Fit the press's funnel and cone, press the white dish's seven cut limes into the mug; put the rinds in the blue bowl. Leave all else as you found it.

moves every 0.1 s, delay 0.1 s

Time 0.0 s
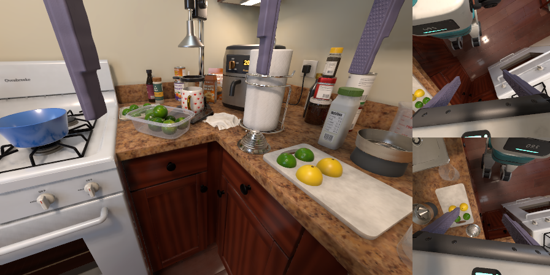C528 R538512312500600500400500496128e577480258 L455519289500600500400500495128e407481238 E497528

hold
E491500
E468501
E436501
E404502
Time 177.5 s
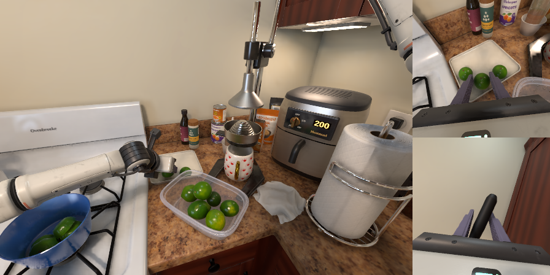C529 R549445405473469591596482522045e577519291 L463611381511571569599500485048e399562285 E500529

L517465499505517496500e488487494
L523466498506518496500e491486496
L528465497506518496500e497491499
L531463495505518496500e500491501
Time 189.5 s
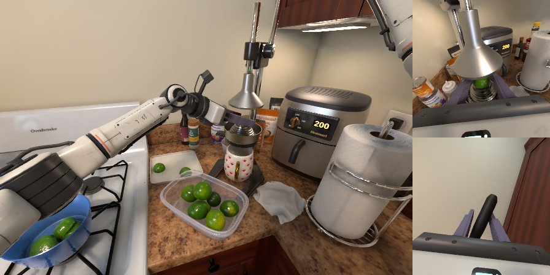C529 R548446405473469591596482522044e576519291 L535561384582539542545500411061e436552298 E500529

L500500500500500500497
hold
L500500500500500500497
hold
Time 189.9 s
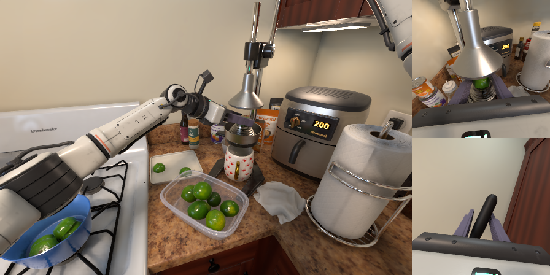C529 R548446405473469591596482522044e576519291 L535561384582539542545500411056e436552298 E500529

L500500500500500500497
hold
L500500500500500500497
hold
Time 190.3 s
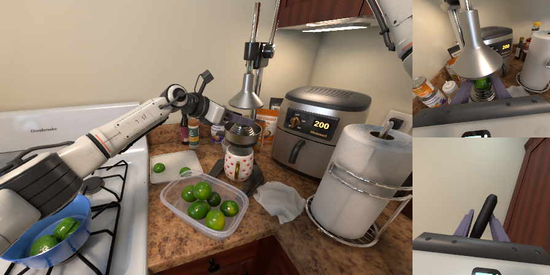C529 R548446405473469591596482522044e576519291 L535561384582539542545500411050e436552298 E500529

hold
L498499499
L490492495
L479487490
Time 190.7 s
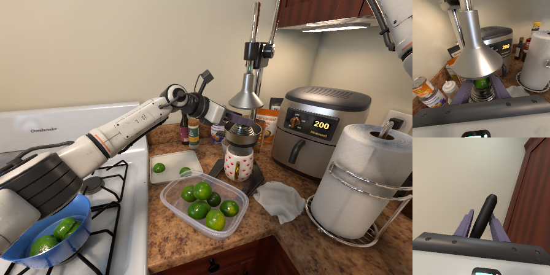C529 R548446405473469591596482522044e576519291 L535561384582539542545500411049e435552298 E500529

L466488483
L457494478
L454499476499499501500
L454502476498497502500
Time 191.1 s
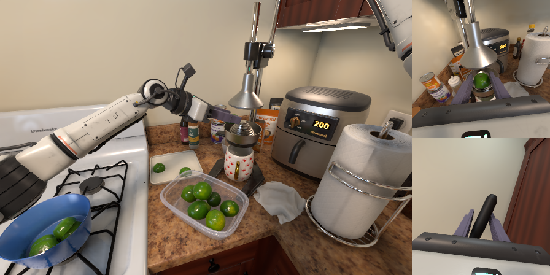C529 R548446405473469591596482523044e576519291 L521556377582539542546500411049e419552295 E500529

L454506475497496503500
L454509474497495504500
L455511474497495504500
L456512473496495504500
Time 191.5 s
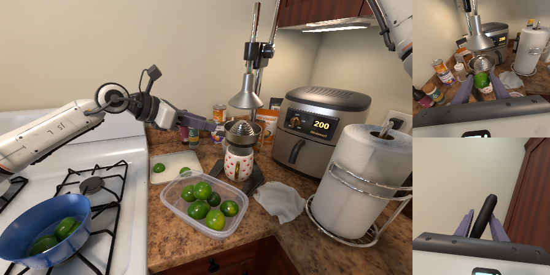C529 R548446405473469591596482523044e576519291 L501558366577544547552500415049e398553285 E500529

L456513472496496504500
L456513472497496503500
L456513472497496503500
L457513472497496503500
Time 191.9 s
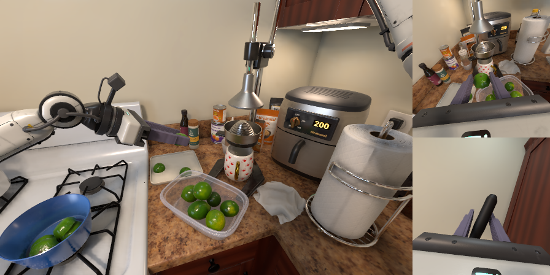C529 R548446405473469591596482523044e576519291 L481564354571550550558499419049e382553271 E500529

L457512471497496503500
L457511471497496503500
L457510471498496503500
L456510471497496503500
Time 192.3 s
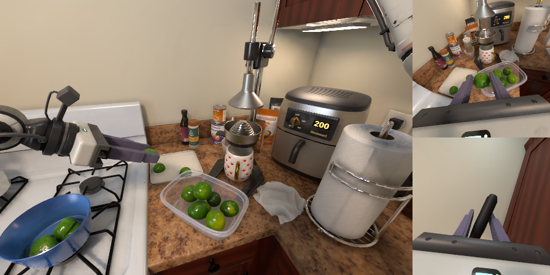C529 R548446405473469591596482523044e576519291 L462569342565555553564499423049e370552252 E500529

L456509471497496502500
L457509471497496502500
L457509471498496503500
L456508471498496503500e498486448
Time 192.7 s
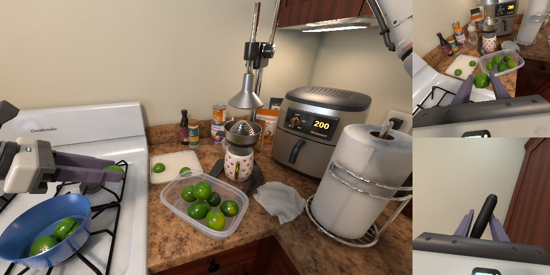C529 R548446405473469591596482523044e576519291 L443573329559559555569498428049e363548229 E500529

L456509471497496503500e503488452
L457510472497496503500e506490455
L461518476497494504500e508492462
L468527481496493504500
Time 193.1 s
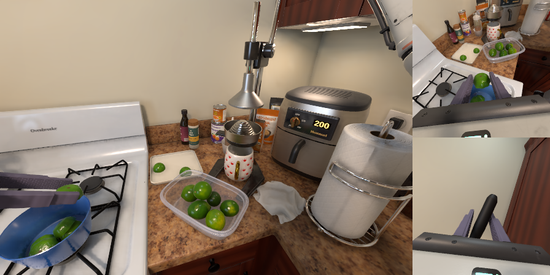C529 R548445405473469591596482523044e576519291 L423577316553563557574499432049e364541207 E500529

L483535492497496503500
L498539502
L504535505
L503526504
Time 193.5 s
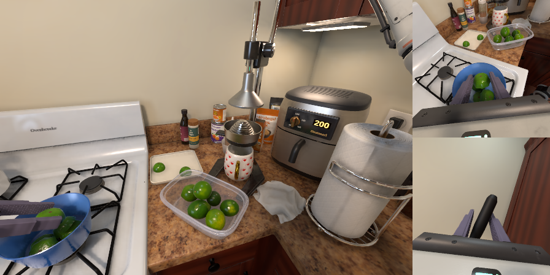C529 R548445405473469591596482522044e576518291 L415591312547567558578500437049e365539200 E500529

L501514501
hold
hold
hold
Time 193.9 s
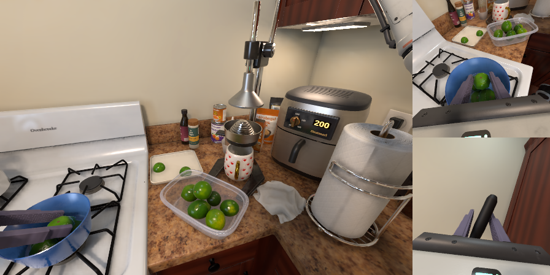C529 R548445405473469591596482522044e576518291 L416597313547567558578500437049e365539202 E500529

L500501500499499500506
hold
hold
L500501500
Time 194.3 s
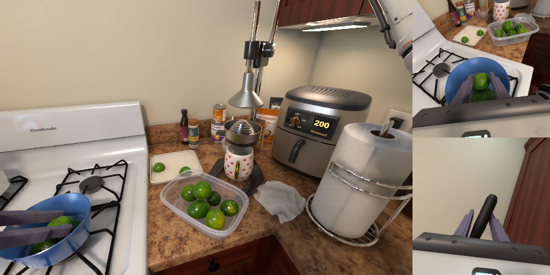C529 R548445405473469591596482522044e576518291 L416597313546567558578500438055e365539202 E500529

L500499499
L498487497
L497474497
L500467505501502499500
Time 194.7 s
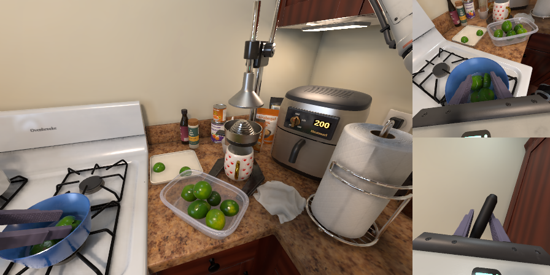C529 R548445405473469591596482522044e576518291 L416595312546567558578500438055e365539201 E500529

L505468516502504499500
L513482530502504498500
L518496541501503498500
L519504546501503499500
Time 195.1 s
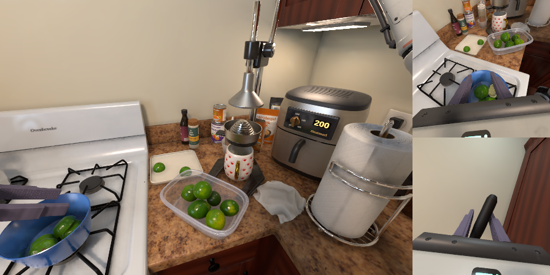C529 R548445405473469591596482522044e576518291 L418583319550565557575500434055e364541208 E500529

L518508546501503499500
L517509546502503499500e503515551
L516511546502502500500e508513548
L515511547502502500500e512513548
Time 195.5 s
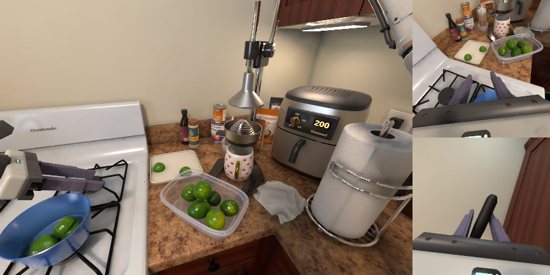C529 R548445405473469591596482522044e576519291 L426587339554564555572499430055e363549232 E500529

L514513546501502500500e515513546
L513514546501503500500
L513515545501503500500
L514517544501503500500
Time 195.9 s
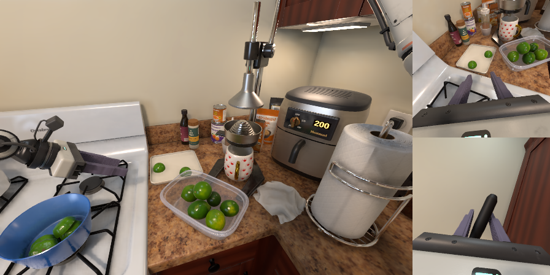C529 R548445405473469591596482522044e576519291 L433592359557563553568499427055e370555253 E500529

L514519544501503500500
L515522541501504500500
L516524537502504500500
L515523529502503500500
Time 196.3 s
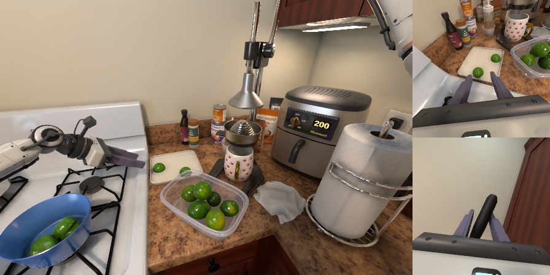C529 R548445405473469591596482522044e576519291 L440600378561562549564499423055e383561271 E500529

L512519520501502500500
L506510510
L501503503
hold
